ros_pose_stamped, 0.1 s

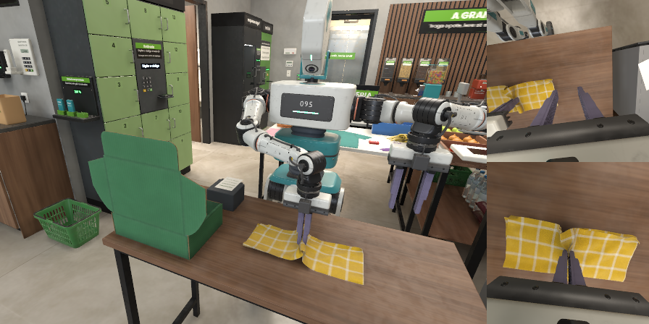R 494 101 38, -1 0 -100, -2 100 0, 4. L 427 352 193, 0 0 -100, -2 100 0, 50. Base. Camera 1186 205 558, -85 -38 -36, -42 91 2
right_pose: {position: {x: 0.4945, y: 0.1012, z: 0.0378}, orientation: {x: 0.012, y: -1.000, z: -0.002, w: 0.003}}
right_gripper: {position: 0.0042}
left_pose: {position: {x: 0.4271, y: 0.3520, z: 0.1926}, orientation: {x: -0.011, y: 1.000, z: -0.001, w: 0.002}}
left_gripper: {position: 0.0501}
base: {forward: 0.0000, left: 0.0000, turn_left: 0.000}

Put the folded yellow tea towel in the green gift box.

right_pose: {position: {x: 0.4945, y: 0.1012, z: 0.0488}, orientation: {x: 0.012, y: -1.000, z: -0.002, w: 0.004}}
right_gripper: {position: 0.0000}
left_pose: {position: {x: 0.4271, y: 0.3520, z: 0.1924}, orientation: {x: -0.011, y: 1.000, z: -0.001, w: 0.002}}
base: {forward: -0.0002, left: 0.0000, turn_left: 0.000}
